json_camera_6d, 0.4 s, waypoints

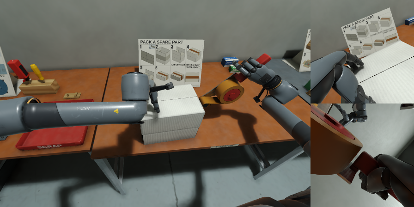R 356 -176 605, -48 -75 46, -70 2 -71, 0, tips 29 71 89, 26 71 122, 6 32 75, -12 26 70. L 0 -15 590, 28 58 76, 16 76 -64, 91, tips 17 6 123, 29 -101 124, 6 -101 124, -17 -101 122. Base. Head -14 46. Camera 1443, 0 -70 -71
{"right": {"position": [0.356, -0.176, 0.605], "rotation": [-0.524, 0.662, 0.536, -0.704, 0.018, -0.710], "gripper": 0.000, "thumb": [0.029, 0.071, 0.089], "index": [0.026, 0.071, 0.122], "middle": [0.006, 0.032, 0.075], "ring": [-0.012, 0.026, 0.070]}, "left": {"position": [0.000, -0.015, 0.590], "rotation": [0.947, -0.299, -0.117, 0.160, 0.755, -0.636], "gripper": 0.091, "thumb": [0.017, 0.006, 0.123], "index": [0.029, -0.101, 0.124], "middle": [0.006, -0.101, 0.124], "ring": [-0.017, -0.101, 0.122]}, "base": [0.000, 0.000, 0.000], "head": [-0.248, 0.799]}

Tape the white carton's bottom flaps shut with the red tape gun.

{"right": {"position": [0.331, -0.177, 0.599], "rotation": [-0.525, 0.667, 0.529, -0.704, 0.010, -0.710], "gripper": 0.000, "thumb": [0.032, 0.088, 0.071], "index": [0.025, 0.058, 0.119], "middle": [0.006, 0.032, 0.068], "ring": [-0.012, 0.027, 0.065]}, "left": {"position": [-0.001, -0.004, 0.602], "rotation": [0.946, -0.300, -0.120, 0.156, 0.748, -0.645], "gripper": 0.087, "thumb": [0.013, 0.002, 0.124], "index": [0.029, -0.101, 0.125], "middle": [0.006, -0.100, 0.125], "ring": [-0.017, -0.102, 0.121]}, "base": [0.000, 0.000, 0.000], "head": [-0.240, 0.798]}
